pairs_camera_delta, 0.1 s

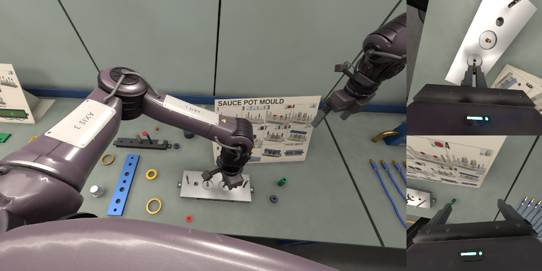R 438 -55 586, 0 58 81, 96 -23 16, 110. L 88 175 654, 0 58 81, -36 -76 54, 7. Base. Camera 1578, 0 -58 -81

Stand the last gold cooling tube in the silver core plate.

R: position x=+0 y=+0 z=+0 rotation rx=+0.0 ry=+0.1 rz=+0.0 | L: position x=+0 y=+5 z=+6 rotation rx=+0.0 ry=+0.1 rz=-0.1 grip=-7 | base forward=+0 left=+0 turn_left=+0.0
